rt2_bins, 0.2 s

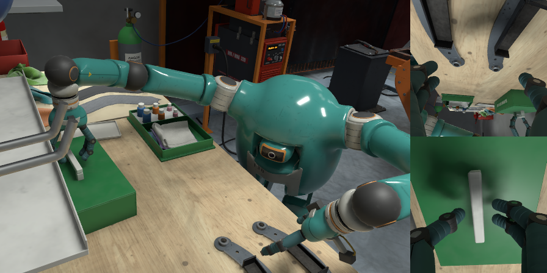R 599 -433 126, 0 -1 -100, -88 48 -1, 36, tips 0 -27 145, 12 26 147, -12 26 147. L 561 143 108, -23 -52 -82, 92 -40 0, 110, tips 0 65 146, 12 -62 147, -12 -63 147. Base. Camera 1126 188 654, -78 -36 -51, -46 89 7

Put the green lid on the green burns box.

0 128 128 124 128 128 128 184 128 129 128 128 128 128 128 127 128 128 128 128 128 128 128 33 128 128 128 128 128 128 128 128 128 128 128 128
